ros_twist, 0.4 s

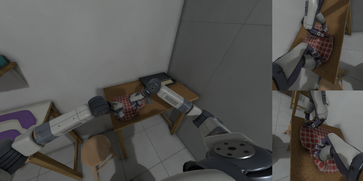R 513 -199 21, -1 0 -100, 58 82 -1, 0, tips 15 34 124, 21 47 125, 4 48 126, -13 47 122, -28 49 109. L 495 -76 20, 0 0 -100, -68 73 1, 0, tips 16 -40 123, 21 -54 126, 4 -52 124, -12 -48 122, -27 -50 109. Camera 128 -34 519, 71 -31 -63, -40 -92 0

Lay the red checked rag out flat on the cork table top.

right_twist: {linear: {x: -0.001, y: 0.004, z: -0.011}, angular: {x: 0.00, y: 0.00, z: 0.00}}
right_gripper: {position: 0.000}
right_thumb: {thumb_x: 0.000, thumb_y: 0.000, thumb_z: 0.000}
right_index: {index_x: 0.000, index_y: 0.000, index_z: 0.000}
right_middle: {middle_x: 0.000, middle_y: 0.000, middle_z: 0.000}
right_ring: {ring_x: 0.000, ring_y: 0.000, ring_z: 0.000}
right_little: {little_x: 0.000, little_y: 0.000, little_z: 0.000}
left_twist: {linear: {x: 0.001, y: 0.003, z: -0.009}, angular: {x: 0.00, y: 0.00, z: 0.00}}
left_gripper: {position: 0.000}
left_thumb: {thumb_x: 0.000, thumb_y: 0.000, thumb_z: 0.000}
left_index: {index_x: 0.000, index_y: 0.000, index_z: 0.000}
left_middle: {middle_x: 0.000, middle_y: 0.000, middle_z: 0.000}
left_ring: {ring_x: 0.000, ring_y: 0.000, ring_z: 0.000}
left_little: {little_x: 0.000, little_y: 0.000, little_z: 0.000}
